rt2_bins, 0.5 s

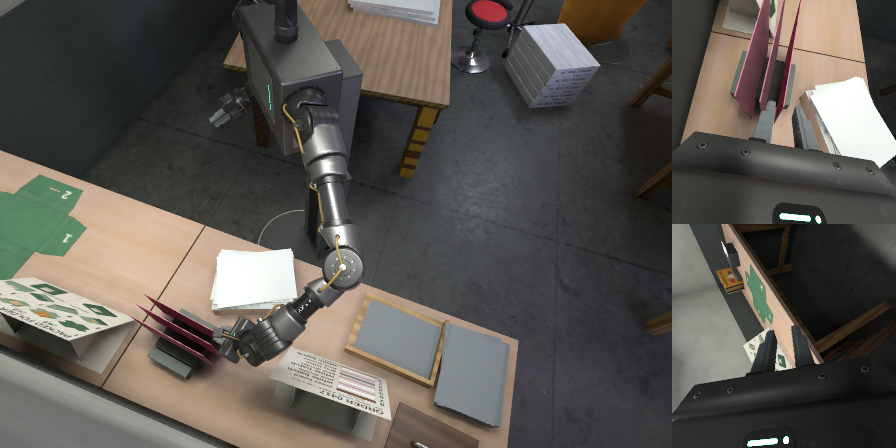R 259 -299 207, 87 0 -50, -50 0 -87, 22. L 473 553 231, 43 -56 -71, -77 -63 3, 25. Base. Camera 387 936 1386, -28 -44 -85, -91 41 8

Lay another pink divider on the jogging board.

0 128 128 128 128 128 128 204 142 109 105 128 128 128 197 128 128 128
